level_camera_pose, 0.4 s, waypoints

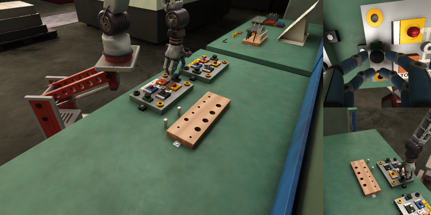R 68 441 850, 0 100 1, -66 0 -75, 31, tips 19 -24 147, 18 23 147, -18 11 143, -18 -11 144. Base. Camera 503, 1 61 79, 100 -2 0
R517610462500600501434500425031t500500500i500500500m500500500r500500500 B500500500

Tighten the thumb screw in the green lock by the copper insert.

R516610459499600501517501401036t500498500i500503500m500514503r500486503
